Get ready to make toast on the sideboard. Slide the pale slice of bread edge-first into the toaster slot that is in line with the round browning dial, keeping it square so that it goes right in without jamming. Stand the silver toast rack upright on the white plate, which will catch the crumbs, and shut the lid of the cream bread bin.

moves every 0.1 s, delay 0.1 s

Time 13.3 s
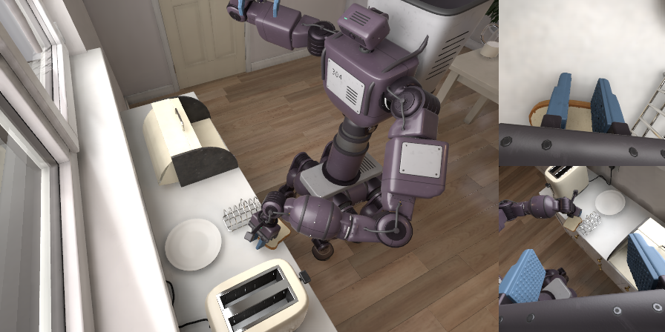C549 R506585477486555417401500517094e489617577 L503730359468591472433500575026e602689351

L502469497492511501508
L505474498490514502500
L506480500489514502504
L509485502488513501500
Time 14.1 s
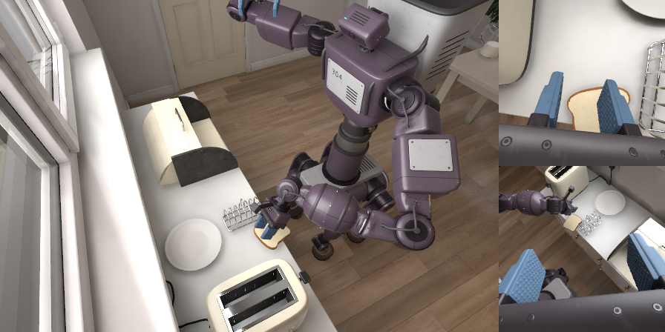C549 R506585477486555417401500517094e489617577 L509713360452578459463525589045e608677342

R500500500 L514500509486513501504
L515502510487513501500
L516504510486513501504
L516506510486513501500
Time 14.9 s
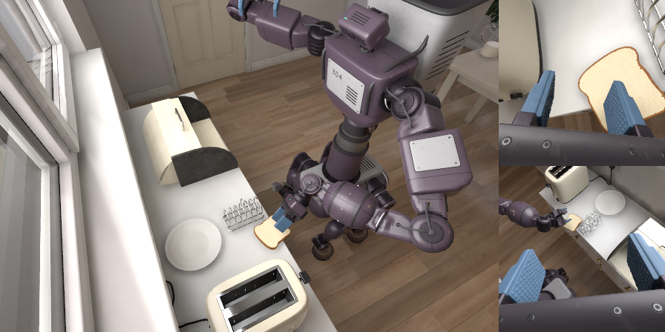C549 R506585477486555417401500517094e489617577 L522716369433557452495561579060e619675339

L513512511486512501500
L512512512486512501500
L511513511486512501500
L509514510485512501500
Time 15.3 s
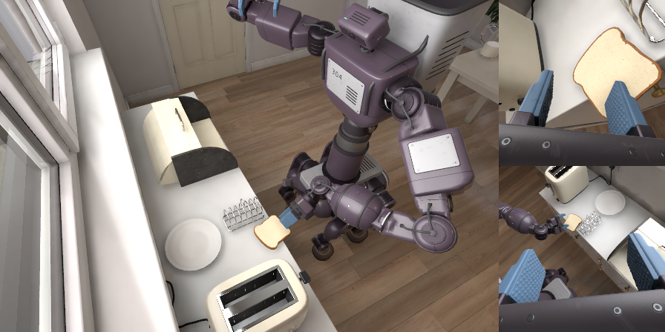C549 R506585477486555417401500517094e489617577 L527721374424546453506576564060e624676340

L507514509485512502500
L505514509485511502500
L503515508485511502500
L501515507485511502500
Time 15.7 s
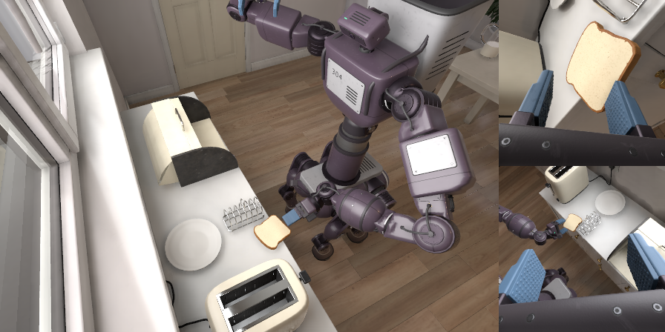C549 R506585477486555417401500517094e489617577 L530726378417535457513588546060e626679341

L499514505484511502500
L496513504484510502500
L494512503486509503500
L496508502491506502500
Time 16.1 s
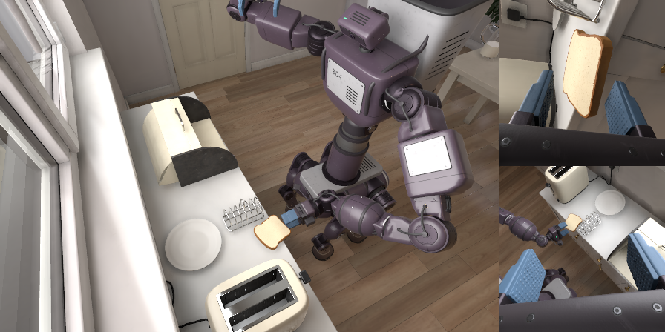C549 R506585477486555417401500517094e489617577 L529733380409522465516597519060e626682343

hold
hold
hold
L494501497500501500485
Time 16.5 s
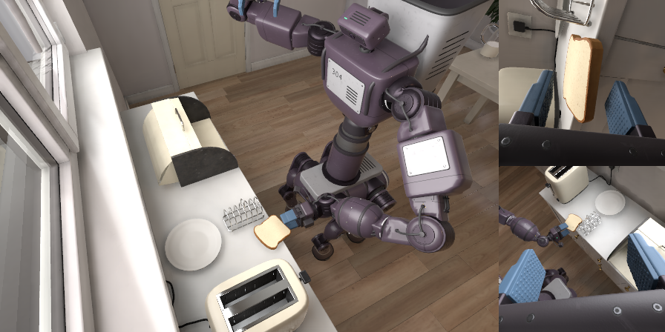C549 R506585477486555417401500517094e489617577 L528734381407519467515598513060e625683343

L488502494500501500470
L485502494
L487502495
L492501497
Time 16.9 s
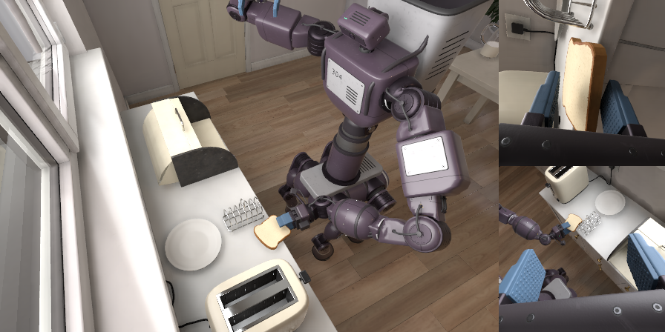C549 R506585477486555417401500517094e489617577 L524735379407519468515598513040e623683343

hold
L500500499500501500500
L500500500500501500479
L500500500
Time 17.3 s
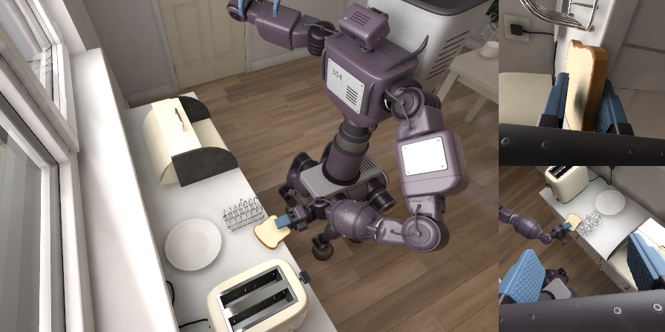C549 R506585477486555417401500517094e489617577 L522735378407519469516598513023e621683343

hold
hold
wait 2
R485517501504497502493 L500493500
R470535501508495504486 L500485498501499499500
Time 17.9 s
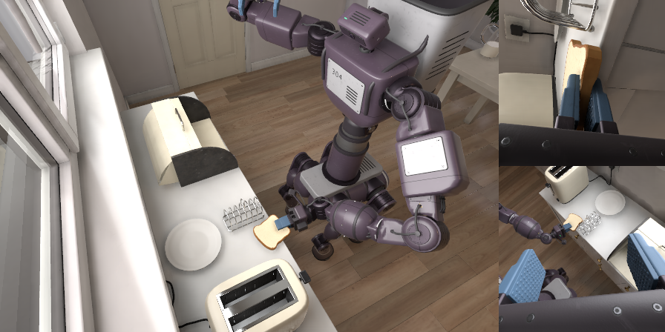C549 R506585477486555417401500517094e489617577 L522735378407519469516598513009e621683343

R462544502509494505500 L501477490505494497500
R463542502509494506479 L503471482510489496500
R465541502509494506500 L503465478513487495500
R464542502509494506483 L499461479513487494500
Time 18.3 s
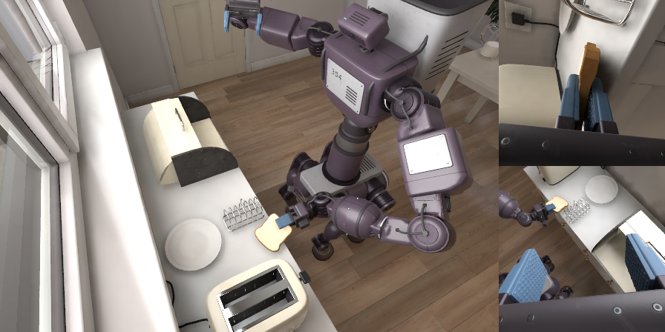C549 R492601478488563424401491508083e489628580 L523726374411525463518596522009e623677340

R463543503510494506500 L496457481513488494500
R463542503510495506493 L495454483514488494500
R465541502509495506500 L495452484514487494500
R464542502509494506493 L495452485514487494500
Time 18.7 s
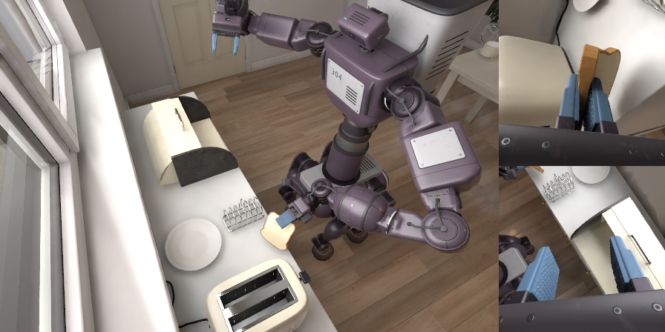C549 R478617478489571431401483498059e490636581 L523711367419539455520589541009e623663335

R463542502510494506500 L495452485514487495500
R463541502510495506500 L496451485513487495500
R464541502509495506500 L497452485513487495500
R463541503509495506500 L497454485514488495500
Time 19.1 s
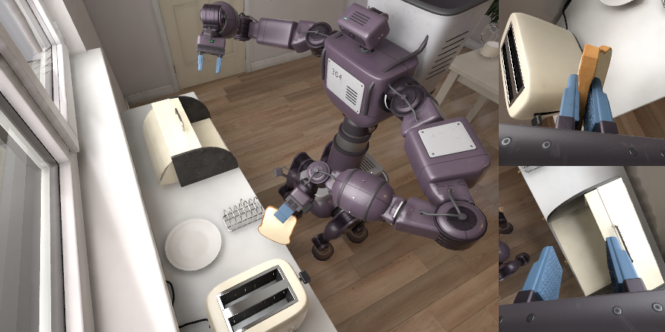C549 R462635479488579440404475487052e489642579 L521690360432554451516577562009e620648331

R463541502509494506500 L497458483514487495500
R463541502509494506497 L498460480514487496500
R463541502509495506500 L496465478514487497500
R463540502509495506500 L494469474513487497500
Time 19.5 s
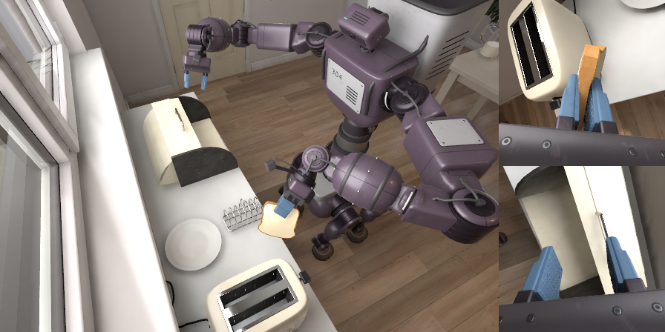C549 R446652480486586450408470475052e487648574 L520671353446569452508561579009e619636330

R463540502510494507497 L491476469513487498500
R465537502509495506500 L489483465512487499500
R478523501505497504500 L488489462512487500500
L487493461512487500500
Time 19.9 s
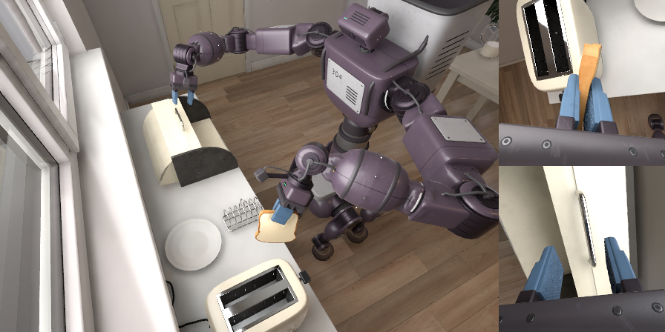C549 R428672481481591463414466461049e485652568 L516658339458580458491542590009e617631330

L485497461513487501500
L484501461513488501500
L483505463513488502500
L482506467514489502500
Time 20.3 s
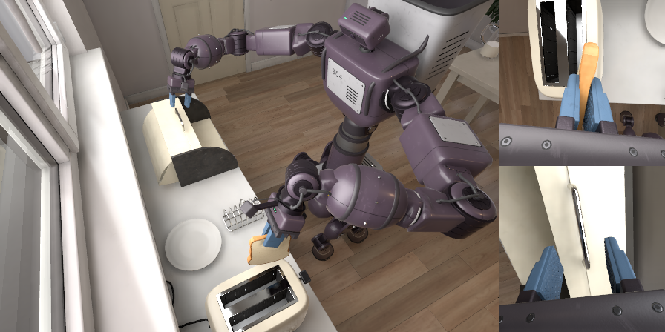C549 R427674481480591463415465460049e485652567 L511657325464587466475526593009e611633331

L482507471515489502500
L483507475514490502500
L489506486508494501500
L496502495
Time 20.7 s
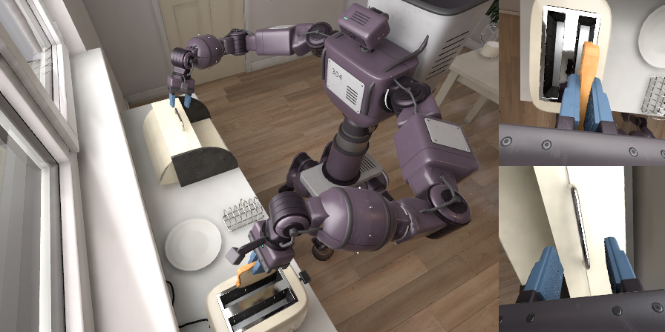C549 R427674481480591463415465460049e485652567 L504659311466592480460505591009e601637333

hold
hold
L500501500500500500500
hold
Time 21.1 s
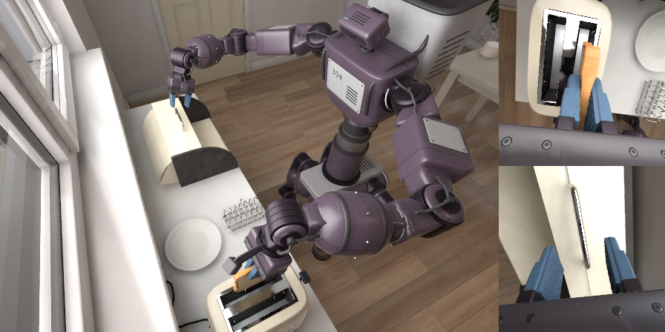C549 R427673481480591463415465460049e485652567 L502660308466593483457501590009e600637333

hold
R500500500
hold
hold
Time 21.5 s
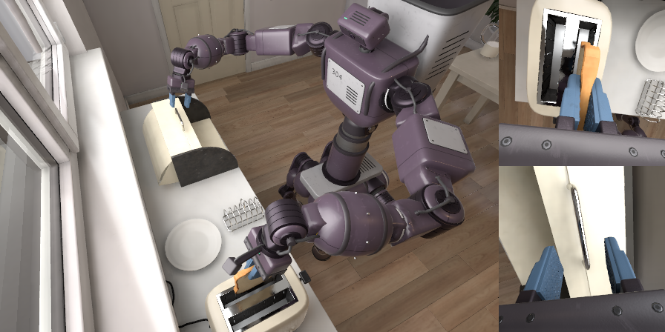C549 R427674481480591463415465460049e485652567 L502660308466593483457500590009e600637333

L498505501
L495511501
L494514501
L494514501
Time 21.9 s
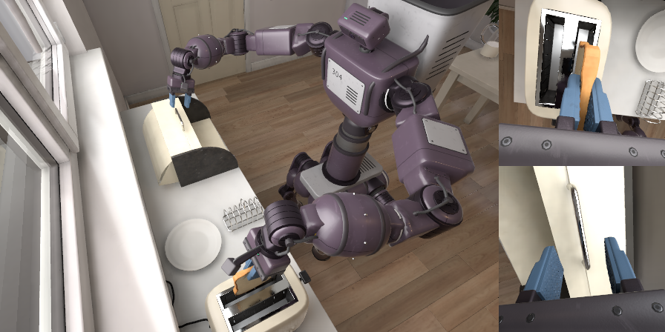C549 R427674481480591463415465460049e485652567 L501662309466593483457500590009e599638333

L497515501
L499518501
L500522500
L500526500
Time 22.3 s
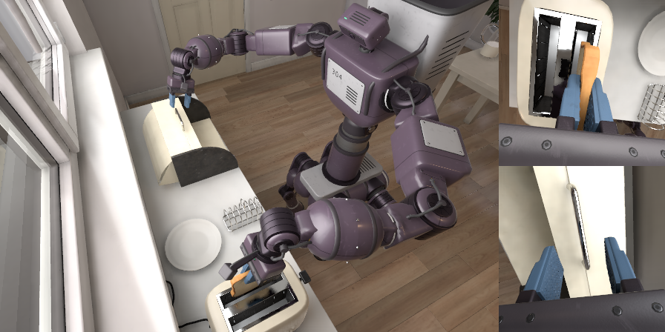C549 R426674481480591463415465460049e485652567 L499669309466593483457500590009e598641334

L500527500
L500527500
L500521500
L501515500500500500540
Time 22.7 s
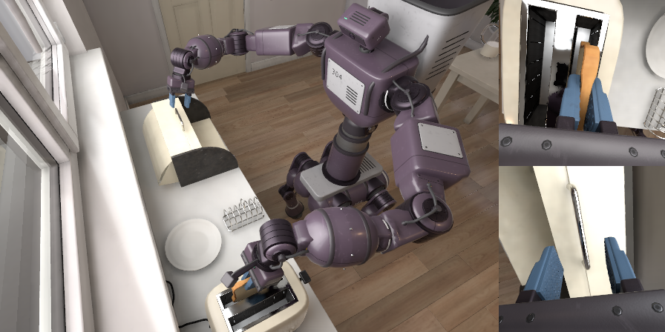C549 R426674481480591463415465460049e485652567 L499681309466593483457500590009e599646334

L501507500500500500540
L500502500500500500540
L500500500500500500540
L500500500500500500540
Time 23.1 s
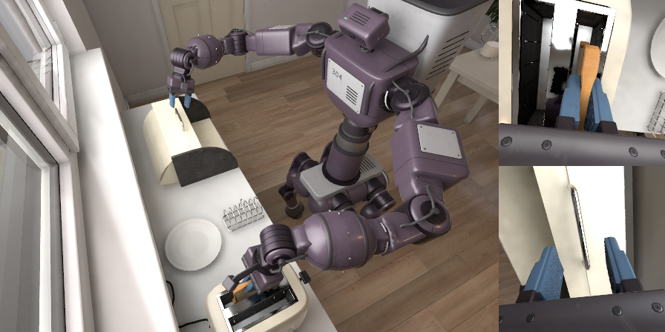C549 R426674481480591463415465460049e485652567 L499685309466593484457500590009e599648334

L500500500500500500531
hold
hold
hold
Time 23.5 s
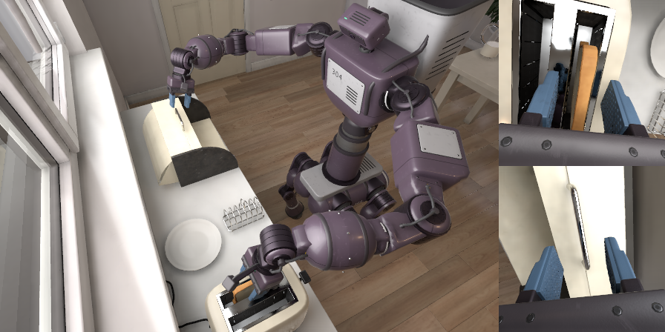C549 R426674481480591463415465460049e485652567 L499685309466593484457500590050e599648334

hold
L507481503
L513463508500500500505
L514458519
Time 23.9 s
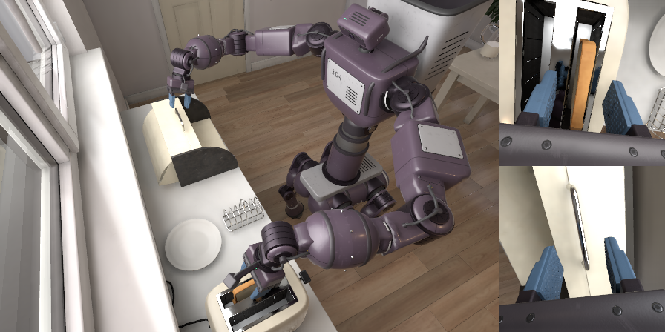C549 R426674481480591463415466460049e485652567 L501680309466593483457500590059e600647334

L509469532500500500505
L501488542500500500500
L496503549500500501505
L494513551
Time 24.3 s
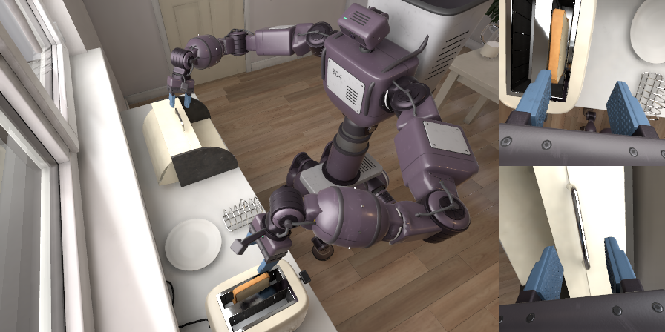C549 R426674481480591463415465460049e485652567 L504670324466592483457501590069e605641332

L493516550500500500506e490508503
L493519549
L493520549500500500505
L494522548
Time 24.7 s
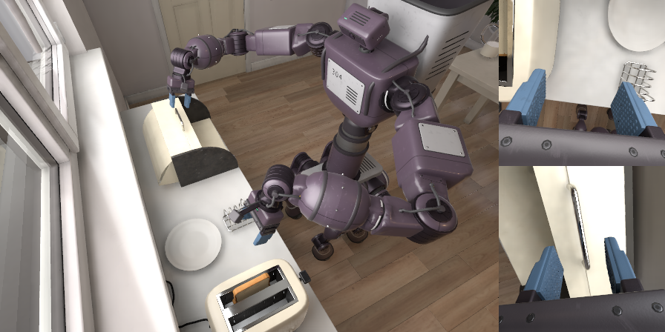C549 R426674481480591463415465460049e485652567 L501677345465592482456501590080e601645333

L494522548500500501500
L494522548
L494523548
L494523547
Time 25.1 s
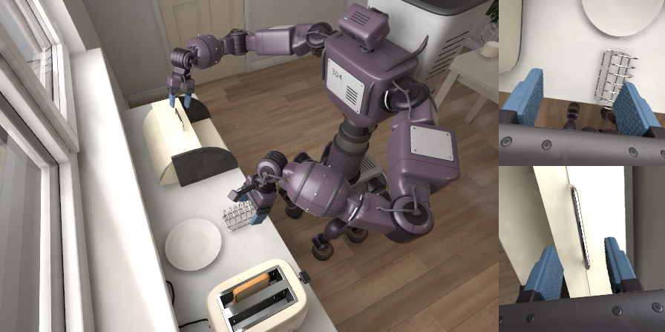C549 R426674481480591463415465460049e485652567 L498686366464592482456500590080e593653337

L495523547500500501500
L496523547
L496522544
L497514527
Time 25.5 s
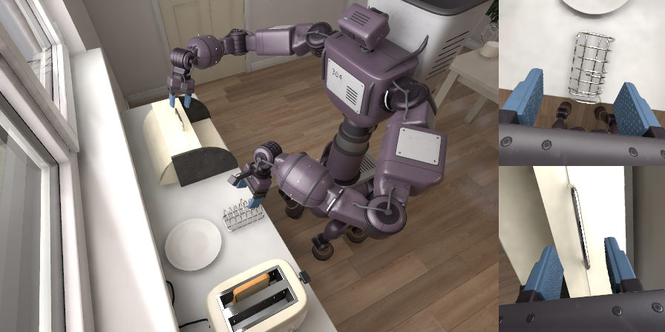C549 R426674481480591463415465460049e485652567 L496695384464591482456500590080e584661343

L499505510
hold
hold
L494513496500501500485
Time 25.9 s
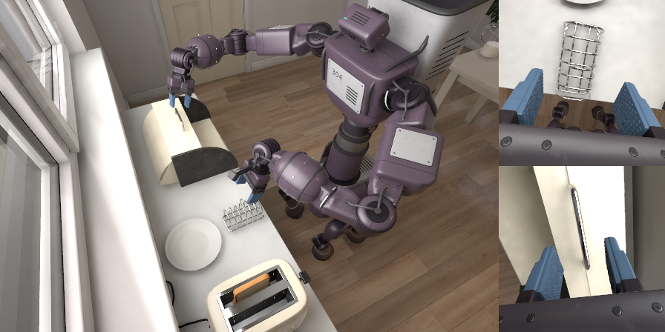C549 R427674481480591463415465460049e485652567 L495698391464591482456500590080e580664346

L489525492500501500476
L488531492500500500500
L489528494
L491522496
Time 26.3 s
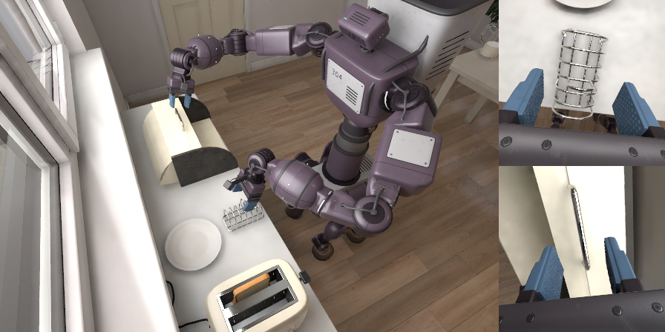C549 R426674481480591463415465460049e485652567 L491709388464591482456500590072e580667348

L494515497
L497508498
L499503499
hold
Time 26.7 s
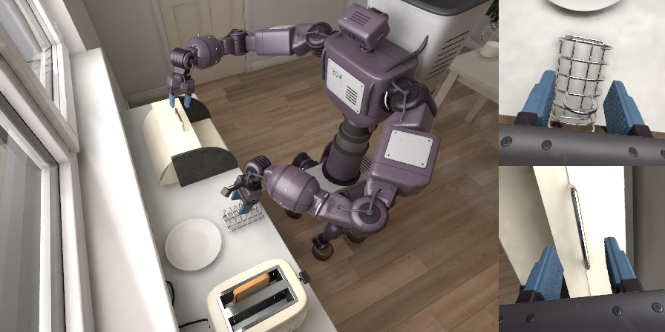C549 R426674481480591463415465460049e485652567 L489714387464591482456500590056e579670349

L500500500500500500469
hold
hold
hold
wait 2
